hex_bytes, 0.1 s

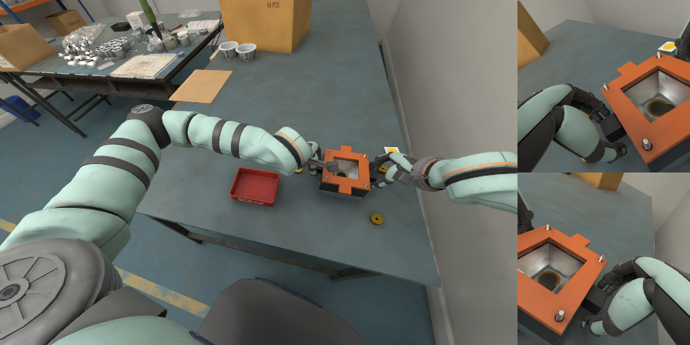R 260 412 246, -33 94 9, 28 0 96, 41, tips 12 12 104, 18 66 105, 3 66 105. L 120 412 287, 33 94 -9, -28 0 -96, 40, tips 13 -13 104, 18 -65 105, 3 -66 105. Base. Camera 466, -9 82 56, 99 11 0

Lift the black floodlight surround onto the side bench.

80080080080080080089C7FF8268008017D78008007E38018008008008008008008B07FE7DE8008018117FF80C811801800800800
